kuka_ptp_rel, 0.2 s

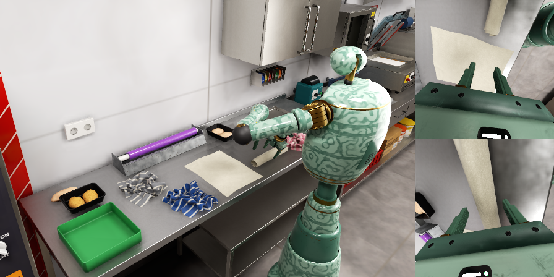R joints 33 6 -70 96 49 -115 19, 378 22 58, 39 -1 -92, -92 1 -39, 76. L joints 65 54 -81 125 94 -103 13, 373 214 178, 17 -1 -99, -99 0 -17, 41. Torso joints 550. Base. Camera -657 1504 1105, 64 -60 -48, -67 -74 3

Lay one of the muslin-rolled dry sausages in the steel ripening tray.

R: PTP_REL {A1 0.26, A2 0.78, A3 -2.58, A4 -1.51, A5 -5.67, A6 5.47, A7 -0.43}
R: GRIP(72.9)
L: PTP_REL {A1 -0.01, A2 0.04, A3 0.00, A4 0.06, A5 -0.01, A6 0.00, A7 0.02}
